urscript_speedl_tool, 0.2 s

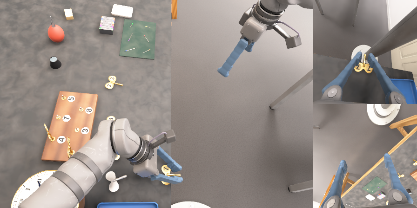R 306 512 447, 0 100 0, -67 0 -74, 124. L 145 690 140, 70 69 -18, -3 -23 -97, 20. Camera 702, 11 87 47, 99 -13 0

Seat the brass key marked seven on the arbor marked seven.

speedl(in_tool([0.000, 0.000, 0.000, 0.00, 0.00, 0.00]), a=5) # right
rq_move(0) # right
speedl(in_tool([0.000, 0.000, 0.000, 0.00, 0.00, 0.00]), a=5) # left
rq_move(255) # left
